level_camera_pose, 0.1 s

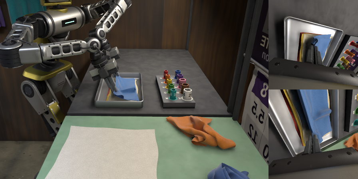R -80 451 975, 40 92 0, 92 -40 1, 2. L -82 452 1154, 40 92 1, 92 -40 1, 2. Base. Camera 507, 1 42 91, 100 -1 0
R480613494540592500592460501002 L479613539540592501592460501002 B500500500

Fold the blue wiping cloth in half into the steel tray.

R478615494542591500591458501002 L477615539541591501591459501000
